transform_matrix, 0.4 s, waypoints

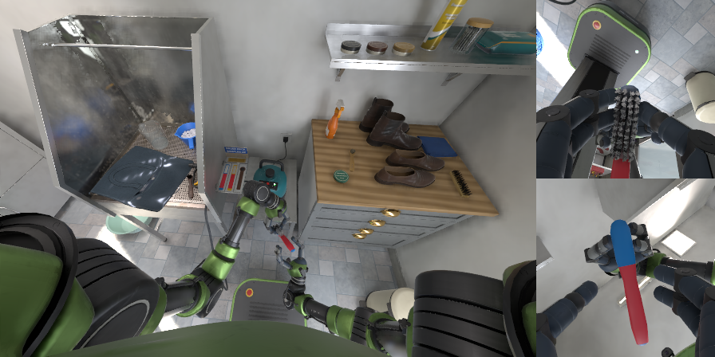R 313 -55 883, 62 47 63, -61 80 0, 55, tips 0 -37 145, 12 36 146, -12 35 146. L 374 -10 900, -37 -9 -93, 45 -89 -9, 16, tips 0 18 144, 12 -15 147, -12 -15 146. Base. Head 5 55. Camera 107 4 1655, 57 5 -82, 9 -100 0
right matrix: 0.499 -0.606 0.620 0.313 0.385 0.796 0.468 -0.055 -0.777 0.005 0.630 0.883; gripper: 0.055; thumb: 0.000 -0.037 0.145; index: 0.012 0.036 0.146; middle: -0.012 0.035 0.146
left matrix: 0.814 0.449 -0.369 0.374 0.449 -0.889 -0.092 -0.010 -0.369 -0.091 -0.925 0.900; gripper: 0.016; thumb: 0.000 0.018 0.144; index: 0.012 -0.015 0.147; middle: -0.012 -0.015 0.146
base: 0.000 0.000 0.000
head: 0.086 0.959

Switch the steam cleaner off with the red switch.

right matrix: 0.501 -0.606 0.618 0.312 0.383 0.796 0.469 -0.054 -0.776 0.002 0.631 0.884
left matrix: 0.815 0.449 -0.367 0.372 0.448 -0.889 -0.093 -0.009 -0.368 -0.089 -0.926 0.901; gripper: 0.002; thumb: 0.000 0.000 0.137; index: 0.012 0.001 0.140; middle: -0.012 0.001 0.139
base: 0.081 0.000 0.002
